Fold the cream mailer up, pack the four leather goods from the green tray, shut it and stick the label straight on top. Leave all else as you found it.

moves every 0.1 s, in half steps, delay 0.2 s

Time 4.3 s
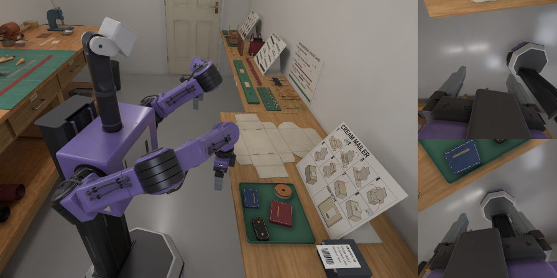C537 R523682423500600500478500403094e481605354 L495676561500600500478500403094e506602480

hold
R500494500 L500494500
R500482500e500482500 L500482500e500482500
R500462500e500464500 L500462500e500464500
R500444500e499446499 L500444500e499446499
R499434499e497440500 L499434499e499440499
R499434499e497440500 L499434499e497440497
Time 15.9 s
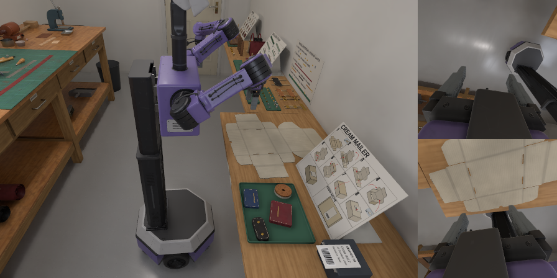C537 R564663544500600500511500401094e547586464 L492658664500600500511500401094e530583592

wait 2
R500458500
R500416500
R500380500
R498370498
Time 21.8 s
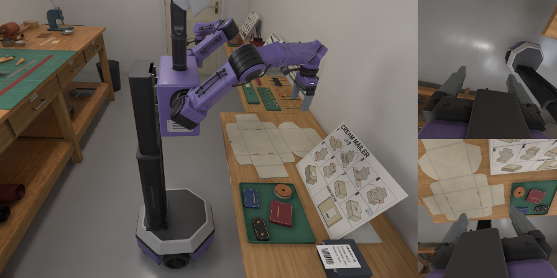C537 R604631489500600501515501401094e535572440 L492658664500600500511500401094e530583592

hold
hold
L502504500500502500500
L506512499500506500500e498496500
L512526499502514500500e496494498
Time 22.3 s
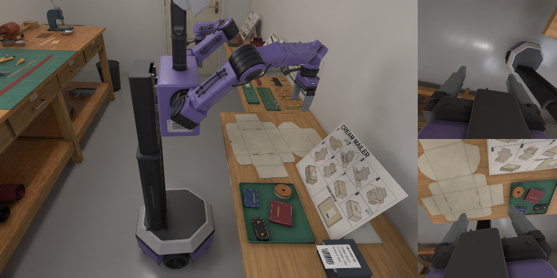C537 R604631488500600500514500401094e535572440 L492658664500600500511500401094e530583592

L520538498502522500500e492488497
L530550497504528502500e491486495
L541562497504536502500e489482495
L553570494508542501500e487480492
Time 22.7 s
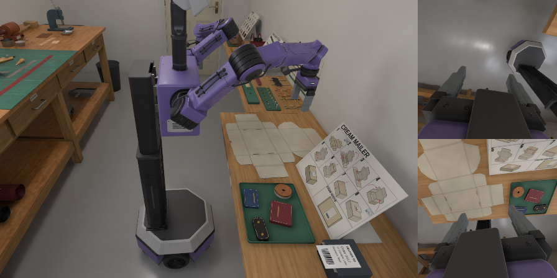C537 R604631488500600500514500401094e535572440 L493660664500600500507500400094e529583592

L568578490510548499500e483478490
L582580483514552500500e481474486
L600580473516558498500e478472483
L615574465521562496500e476468481
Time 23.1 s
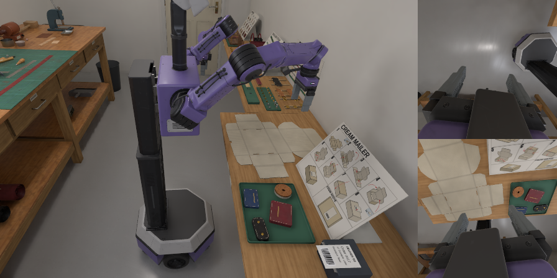C537 R604631488500600500514500401094e535572440 L501672664499600504484504401094e527580591

L628568454525564495500e472466481
L639556443531566495500e468464478
L649540430535566494500e466464478
L660522420539564490500e464464478
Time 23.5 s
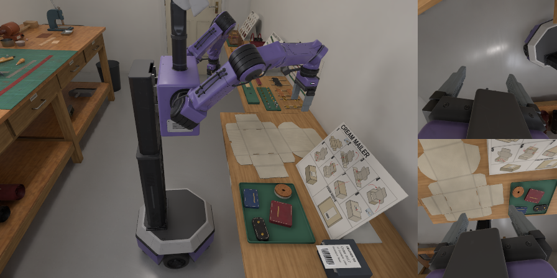C537 R604631488500600500514500401094e535572440 L516683660502599512457512411094e524575588

L669506409542554485500
L679494396539538476500
L684488384530510465500e479486508
L684488372513480457500e490498531
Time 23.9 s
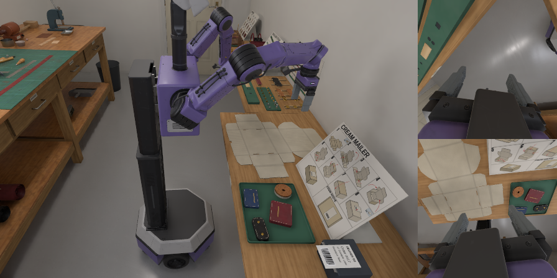C537 R604631488500600500514500401094e535572441 L543690647515594530427531439094e519570584

L673494363492448451500e502514553
L649500358471426452500e512528570
L619506357458414461500e519542581
L586508361451410474500e522552587
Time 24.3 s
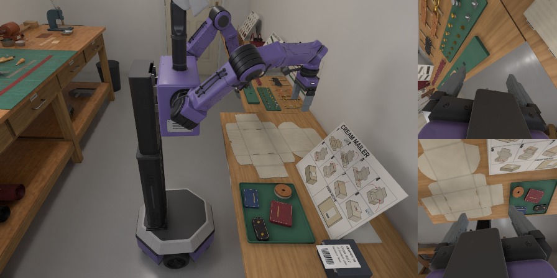C537 R604631488500600500514500401094e535572440 L572689628532585542437552442094e518569586

L559502370447416490500e518558591
L534492383447428504500e512560592
L517480401450444514500e504560589
L503470422456458519500e496560584
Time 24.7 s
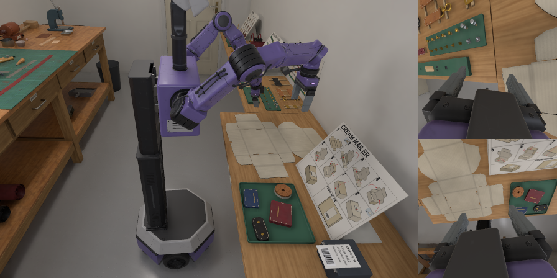C537 R604631488500600500514500401094e535572440 L589690606528589536482542411094e521577599

L497462441459468522500e491556577
L493460459463476520500e488552567
L493460471468482518500e488544555
L494464483474488515500e489536543
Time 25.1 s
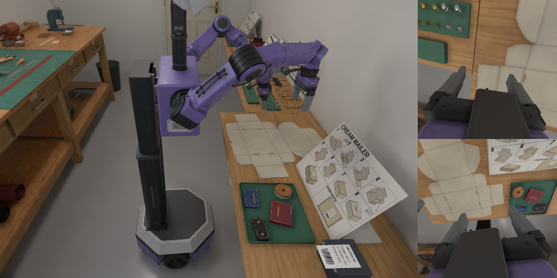C537 R604631488500600500514500401094e535572440 L591686591512598518506518402094e521586612

L495470489481492512500e490528531
L497478494487494509500e494520521
hold
hold
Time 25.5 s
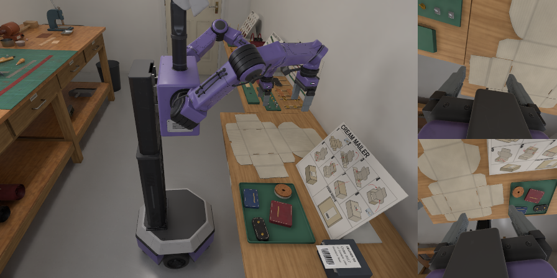C537 R604631488500600500514500401094e535572440 L590680588502600503513503401094e519592620

hold
hold
R506544499498500500484 L506514503500500500484
R512590497498500500469 L511530505500500500469
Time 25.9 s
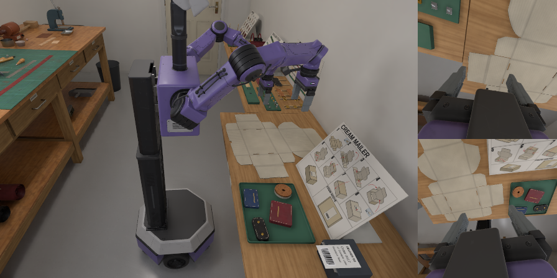C537 R604631488500600500514500401094e535572440 L589678587500600500515500401094e519593621

R517630496 L515542508
R521642496500500500484e541542493 L519548508500500500484
R521644496e543548495 L519548508
R519644496500500500484e546554499 L517546508500500500484
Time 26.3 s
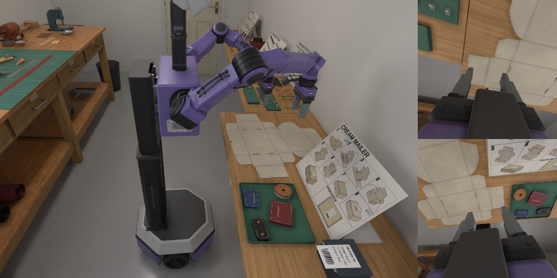C537 R606644488500600499514499401050e538574441 L591683588500600500515500401050e520595620

R517644496 L517546508
R518646498500500498485 L517546508500502498485
R520646498 L519546508
R520646498500498498484 L517546508500500498484
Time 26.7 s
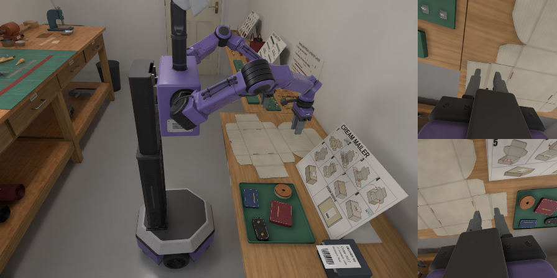C537 R609667487499600499514499401018e545582441 L594690589499600500515500401018e524599619

R519644496e544578517 L517546508
R517638496 L515544508500500500500
R512600497 L511532505
R508556499
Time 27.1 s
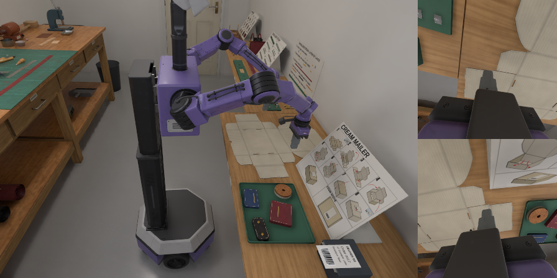C537 R612691487499600499515499401000e552593444 L597698591500600500515500401000e527603618

hold
hold
hold
hold
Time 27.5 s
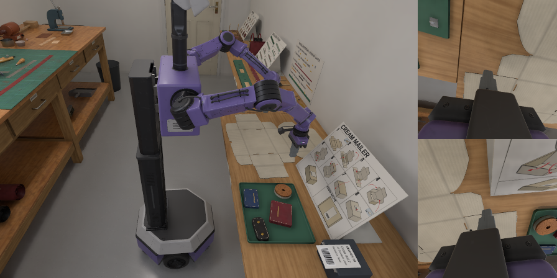C537 R613701487500600499515499401000e556601446 L598701591500600500514500401000e529605617

R499524488500502500500 L503524488e508518497
R498546480 L506546481500502500500
R496564483 L505564474
R498562496500502500500 L505562476
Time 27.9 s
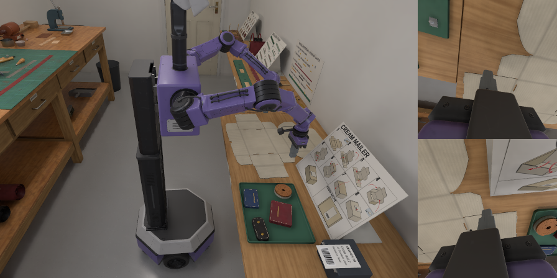C537 R613701487500600499515499401000e556601446 L598701591500600500514500401000e529606617

R497550506 L502548484
R499534508 L501534490
R497522506 L501524494
R498518504 L500518496
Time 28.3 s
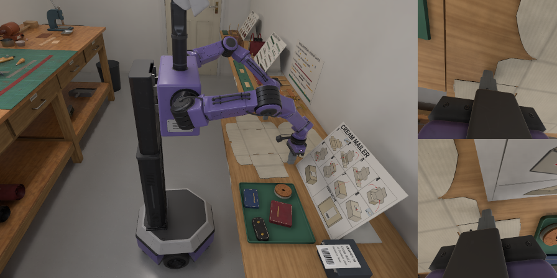C537 R613712485500600499514499401000e557606447 L599712587500600500513500401000e533611614

R498516502 L500516496
R500514500 L500514498
hold
R502508500
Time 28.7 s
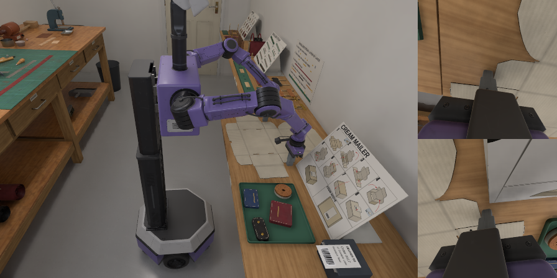C537 R613714486500600499514499401000e558608448 L599714586500600500513500401000e534613613

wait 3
R499504506 L501506492
R499500512 L502502486
R498500514 L502502484
R498498514 L502500484
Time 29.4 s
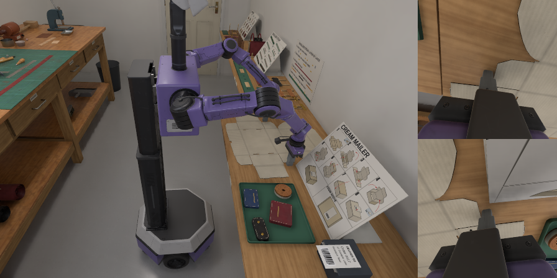C537 R613714486500600499514499401000e558609448 L599714586500600500513500401000e534613612

R501492508 L501494490
R502484504 L501486494
R500474504 L501476494
R499468508 L499468492
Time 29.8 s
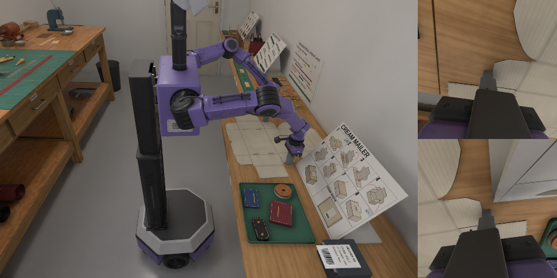C537 R612714487500600499514499401000e558608449 L599714585500600501513501401000e535613611

R497462512 L499460488e491484507
R498456518 L502456484
R495452526 L503452476
R496450534e493478505 L506450466
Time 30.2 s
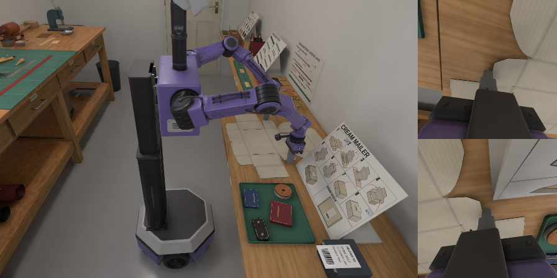C537 R612710488500600498514498401000e557605449 L599710584500600501513501401000e534610612

R493452543 L507450457
R492456551 L506456448
R491464559 L509464441
R491474565 L509472435
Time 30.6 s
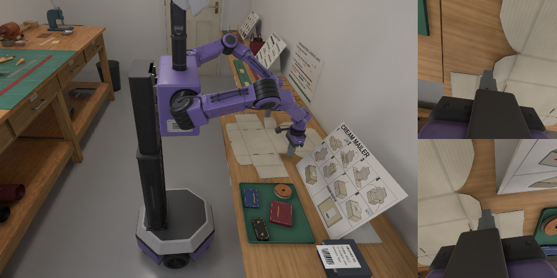C537 R612703491500600498514498401000e556601450 L600703581500600501514501401000e533607611

R492484570 L510484431
R492496572504500500500 L510494427496500500500e518502464
R492510572510500501500 L510508429490500499500e517516476
R492522572516500502500 L510522431484500498500
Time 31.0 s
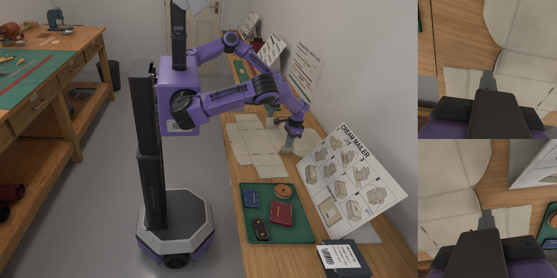C537 R610697501500600499514499401000e555599455 L601697571500600500514500401000e535603605

R492536568522500503500 L510536433478500497500
R493544564524500503500 L509544437474500497500
R492550553526500503500 L506548444474500497500
R493554543526498503500 L505554454476500497500
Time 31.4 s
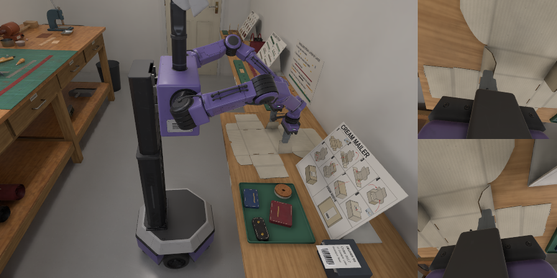C537 R609699513499600505514505401000e556602460 L603699560501600494514494401000e538606602

R494556532524500503500e516556482 L504556466478500496500
R497554524520500502500e512552481 L503556476480500496500
R499540512514500502500e508536487 L502540486486500496500
R499522506e505520494 L501522494
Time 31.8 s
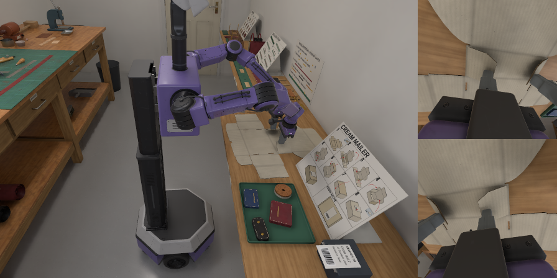C537 R608706520497598517514518403000e558610459 L603706552502598482514482403000e540613602

L500506498496500500500
hold
hold
hold
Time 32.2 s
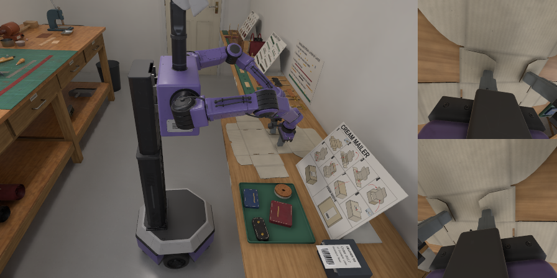C537 R608712522497597525514525404000e559614457 L604711550504597475513474404000e540617603

R502464504498500502500 L502464498502500500500
R502424504494500501500 L504422498506500501500e492456503
R496388498490500499500 L496388504510500501500e483430506
R480386482486500498500 L474386513514500502500e476424513
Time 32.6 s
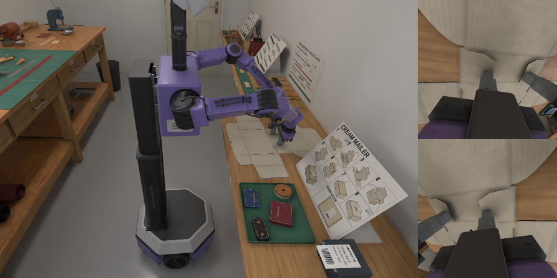C537 R608711522497597525514525404000e559614457 L604711550503597474513474404000e540617603

R451416456482500498500 L440418529518500504500e465424526
R427454431480500498500 L412456546520500504500e455430539
R409486413478500497500 L391486558522500504500e446436548
R402500406480500498500 L380500563520500504500
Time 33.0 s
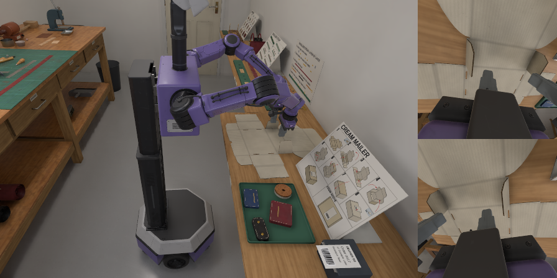C537 R604693519498598517514518403000e556601456 L599693552503598482513482403000e536606605

R398510406482500498500 L376510564518500504500
R398516406486500500500e461442457 L376518564514500504500
R398524406490500501500 L378526563510500503500e437474555
R400528406492500501500 L380528561508500503500e437484557
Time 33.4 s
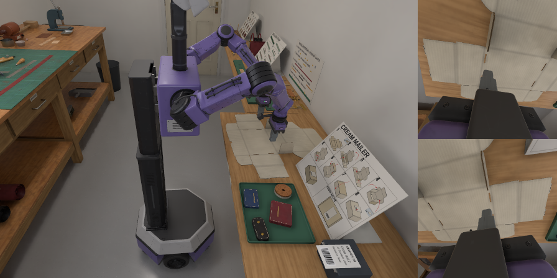C537 R589693505500600507514507401000e549587449 L581693562502600492513492401000e527596613

R400530406492500501500 L380530561508500503500e435490557
R400528408 L378530561
R400528408494500501500 L378530563508500503500
R405526413494500501500 L385528559e428500550
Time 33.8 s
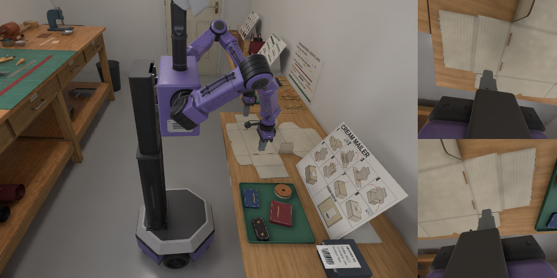C537 R573698490500600503514503401000e543580443 L562697572501600497513496401000e517592622

R431520438 L415520543e446502536
L451512523e469504521
R487504488 Le491500505
hold
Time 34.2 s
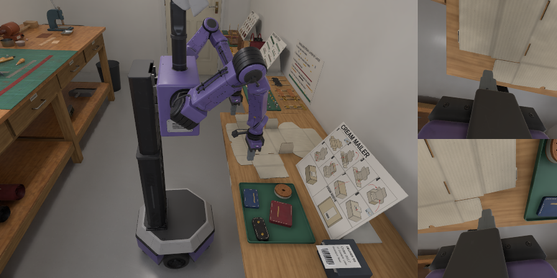C537 R559701477500600500514500401000e537574441 L546701580501600499514499401000e506592630

hold
hold
R498542504 L499542494e533518490
R499578508 L499578488e563534479
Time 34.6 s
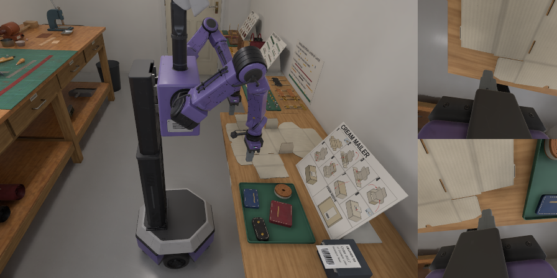C537 R559702476500600500514500401000e537574441 L545702581500600499513499401000e505592631

R499586512 L502586484e569540476
R503562512 L504562486500500500500e551530480
R500530514 L504532486e530518487
R495510511500500498500 L498510484
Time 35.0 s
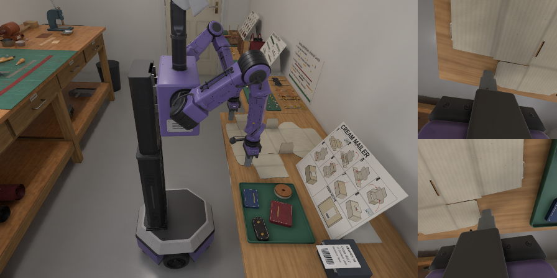C537 R559712477499600499514499401000e543578449 L545712579499600500514500401000e512596628

R495502511 L498502486
R499500508 L501500490
R501494506 L502494496
R502484504 L502484496
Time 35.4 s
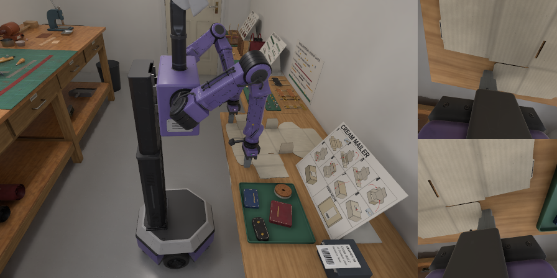C537 R558714479500600499514499401000e545581454 L544714577500600500514500401000e516598626

R499474506 L500476496
R497468508 L499468492
R497462512 L499462488
R498458516 L502456484
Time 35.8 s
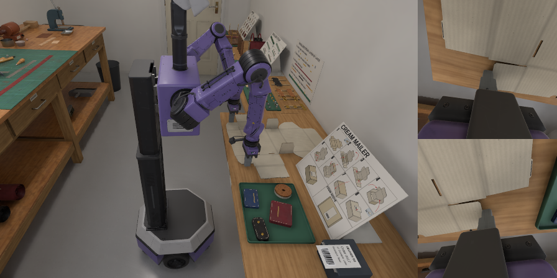C537 R559713480500600499514499401000e544579453 L545713577500600500514500401000e515596626

R497454524e479480471 L505454476e486478496
R496452532e479480475 L506452468e491478491
R493452541e480482486 L505452458e500478484
R492456551e482484498 L506456450e507476475
